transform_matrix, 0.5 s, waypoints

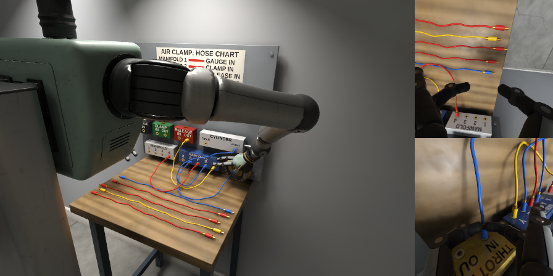R 600 -229 51, 16 57 -80, -1 82 58, 2, tips 0 -12 129, 23 90 139, 0 8 130, -23 91 138. L 369 239 146, 6 -7 -100, 0 100 -7, 46, tips 0 33 131, 23 -102 129, 0 -31 132, -23 -103 129. Base. Camera -295 -495 604, 85 37 -37, 41 -91 3
right matrix: -0.987 -0.008 0.162 0.600 0.087 0.816 0.571 -0.229 -0.137 0.578 -0.805 0.051; gripper: 0.002; thumb: 0.000 -0.012 0.129; index: 0.023 0.090 0.139; middle: 0.000 0.008 0.130; ring: -0.023 0.091 0.138
left matrix: -0.998 0.000 0.063 0.369 -0.005 0.998 -0.070 0.239 -0.063 -0.070 -0.996 0.146; gripper: 0.046; thumb: 0.000 0.033 0.131; index: 0.023 -0.102 0.129; middle: 0.000 -0.031 0.132; ring: -0.023 -0.103 0.129
base: 0.000 0.000 0.000

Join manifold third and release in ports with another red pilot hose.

right matrix: -0.986 -0.010 0.167 0.599 0.088 0.817 0.570 -0.232 -0.141 0.577 -0.805 0.055; gripper: 0.017; thumb: 0.000 -0.018 0.129; index: 0.023 0.103 0.129; middle: 0.000 0.016 0.131; ring: -0.023 0.103 0.129
left matrix: -0.998 -0.001 0.063 0.369 -0.005 0.997 -0.071 0.239 -0.063 -0.071 -0.996 0.146; gripper: 0.024; thumb: 0.000 0.023 0.129; index: 0.023 -0.103 0.129; middle: 0.000 -0.017 0.131
